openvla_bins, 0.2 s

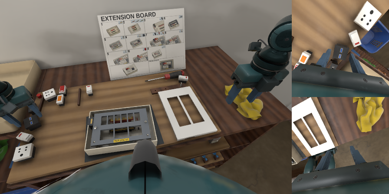R 299 6 450, 1 66 75, 100 -7 5, 60. L -427 78 518, 1 66 75, -80 46 -39, 58. Base. Head 0 49. Camera 504, 0 -66 -75

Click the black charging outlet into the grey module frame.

128 128 128 128 128 128 139 128 133 133 128 128 128 135 128 128 128 128 128
